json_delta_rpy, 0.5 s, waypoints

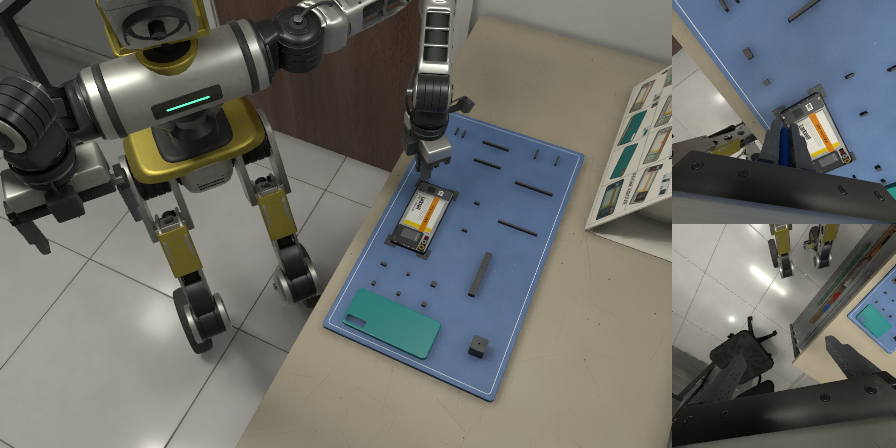R 359 -183 381, 0 0 -100, 0 100 0, 110. L 249 386 64, 0 0 -100, 100 -7 0, 12. Base. Camera 910 -45 1059, -52 19 -83, 40 92 -4

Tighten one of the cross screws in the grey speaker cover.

{"right": {"position": {"x": 0.0, "y": 0.0, "z": -0.1}}, "left": {"position": {"x": -0.2, "y": 0.2, "z": -5.2}, "rotation": {"roll": 0.1, "pitch": 0.2, "yaw": 29.0}, "grip": 0.08}, "base": {"forward": -0.1, "left": 0.0, "turn_left": 0.0}}
